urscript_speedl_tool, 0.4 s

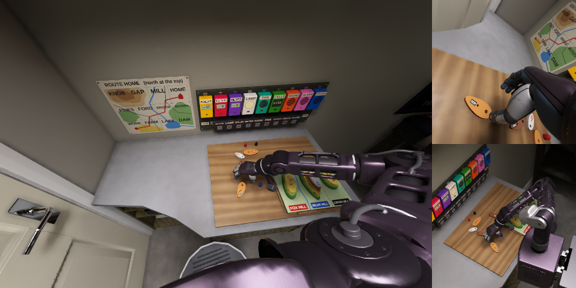R 119 577 283, 0 100 0, -92 0 38, 47, tips 13 10 105, 18 69 106, 4 69 105, -11 70 102, -23 71 92. Base. Head -17 50. Camera 682, 0 77 64, 100 0 0

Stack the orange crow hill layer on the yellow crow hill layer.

speedl(in_tool([0.000, -0.001, 0.106, -0.01, -0.02, 0.02]), a=5)
rq_move(106)
set_thumb([0.000, 0.000, 0.000])
set_index([0.000, 0.000, 0.000])
set_middle([0.000, 0.000, 0.000])
set_ring([0.000, 0.000, 0.000])
set_little([0.000, 0.000, 0.000])
set_base([0.000, 0.000, 0.000])
set_head([0.00, 0.00])
